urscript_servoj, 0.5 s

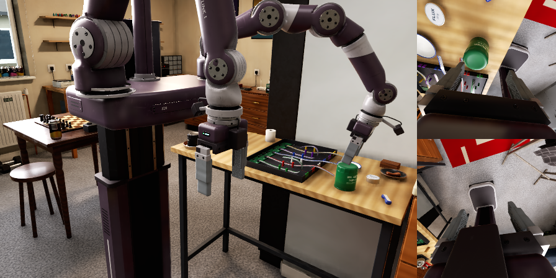R joints -18 18 36 114 0 12 18, 335 -97 217, 0 0 -100, 0 -100 0, 94. L joints 37 63 17 63 -9 50 157, 398 478 132, -26 -4 -97, 12 -99 1, 94. Torso joints 898. Base. Camera 703 -529 486, -65 69 -31, 72 69 1
servoj([-0.3178, 0.3140, 0.6210, 1.9947, -0.0019, 0.2123, 0.3195]) # right
rq_move(0) # right
servoj([0.6460, 1.1022, 0.2949, 1.1076, -0.1601, 0.8731, 2.7334]) # left
rq_move(0) # left
set_torso([0.898])
set_base([0.000, 0.000, 0.0000])

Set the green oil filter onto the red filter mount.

servoj([0.7104, 1.1079, 0.2931, 1.1009, -0.1689, 0.8753, 2.7064]) # left
set_base([0.000, 0.000, 0.0001])
